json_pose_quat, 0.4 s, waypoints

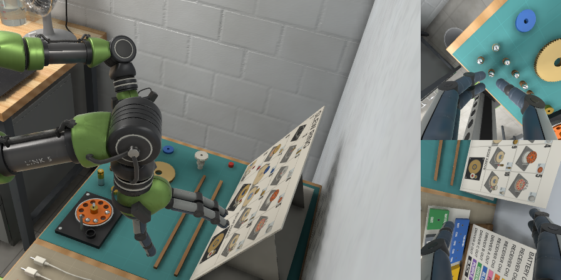R 639 -47 234, 59 19 -78, 75 23 62, 126, tips 0 -75 146, 12 74 147, -12 74 147. L 366 387 43, 0 0 -100, 64 -77 0, 18, tips 0 18 146, 12 -17 147, -12 -16 147. Camera 736 -551 854, -11 77 -62, 97 23 11
{"right": {"position": [0.639, -0.047, 0.234], "rotation": [0.193, 0.558, 0.761, 0.267], "gripper": 0.126, "thumb": [0.000, -0.075, 0.146], "index": [0.012, 0.074, 0.147], "middle": [-0.012, 0.074, 0.147]}, "left": {"position": [0.366, 0.387, 0.043], "rotation": [0.002, 0.940, 0.342, -0.001], "gripper": 0.018, "thumb": [0.000, 0.018, 0.146], "index": [0.012, -0.017, 0.147], "middle": [-0.012, -0.016, 0.147]}}

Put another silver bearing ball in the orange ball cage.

{"left": {"position": [0.366, 0.387, 0.020], "rotation": [0.001, 0.940, 0.342, 0.000], "thumb": [0.000, 0.019, 0.146], "index": [0.012, -0.018, 0.147]}}
